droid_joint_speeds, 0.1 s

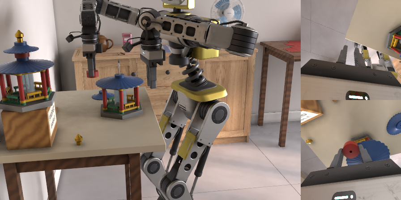R joints 111 17 -104 94 -71 81 -81, 425 -21 995, 1 0 -100, -42 -91 0, 47. L joints 110 79 -94 127 103 -100 39, 321 310 1013, 0 0 -100, -17 -98 0, 22. Torso joints 388. Base. Camera 825 1357 1358, -41 -85 -33, -90 44 -2

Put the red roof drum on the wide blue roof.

[0.38, 0.21, 0.32, 0.62, 0.34, 0.22, 0.46, 0.68, 0.00, 0.00, 0.00, 0.00, 0.00, 0.00, 0.00, 0.80, 0.000, 0.000, 0.000, 0.00]
